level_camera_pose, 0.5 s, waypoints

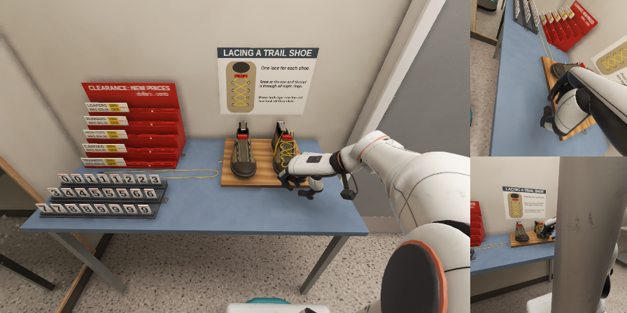R 216 524 444, 1 99 11, -82 -6 57, 5, tips 24 48 155, 25 86 156, 9 62 105, -14 57 94, -30 56 83. Base. Camera 587, 0 63 78, 100 0 0
R554631361501599511418494557005t500500500i500500500m500500500r500500500l500500500 B500500500

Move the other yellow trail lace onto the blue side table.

R504629372501600504448497586003i499500500l500499502
